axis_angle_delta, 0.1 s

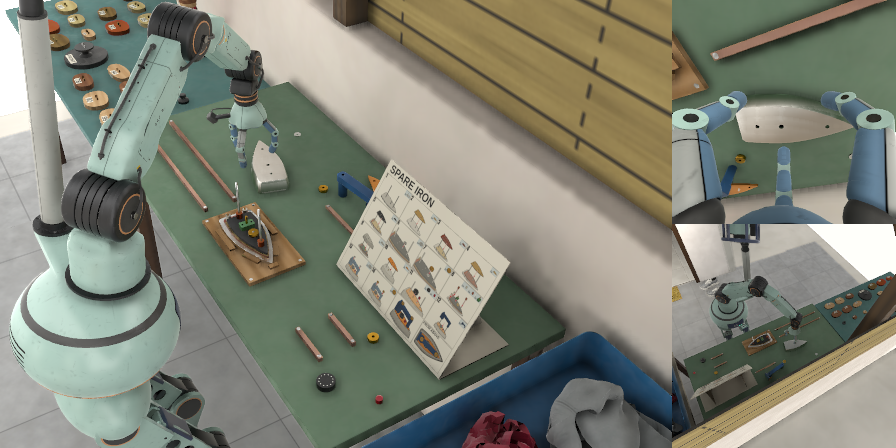R 436 352 81, 0 -1 -100, 72 69 -1, 93, tips 0 -55 147, 47 27 147, -47 27 147. Base. Camera -260 -1252 1246, 40 67 -63, 86 -51 0

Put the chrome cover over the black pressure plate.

position: 1.4 0.6 -0.8; rotation: 0.20 -0.15 -0.97 2.2; gripper: 9.4; thumb: 0.0 0.0 0.0; index: 0.0 0.0 0.0; middle: 0.0 0.0 0.0
base: 0.0 0.0 0.0
